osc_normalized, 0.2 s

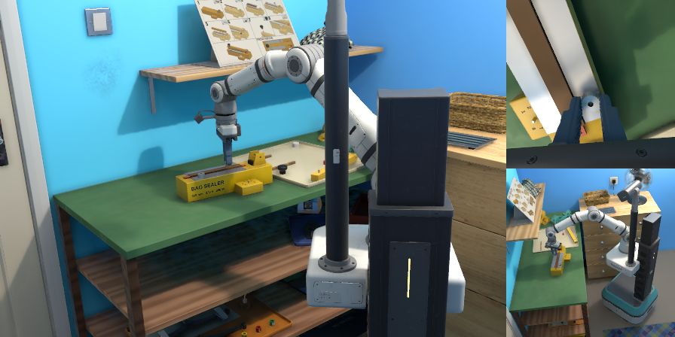R 460 520 92, 0 0 -100, 91 41 0, 19. Base. Camera -1305 112 624, 94 17 -30, 17 -98 -5

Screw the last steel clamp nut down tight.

[0.002, 0.002, -0.001, -0.005, -0.003, -0.703, 1.00, 0.000, 0.000, 0.000]
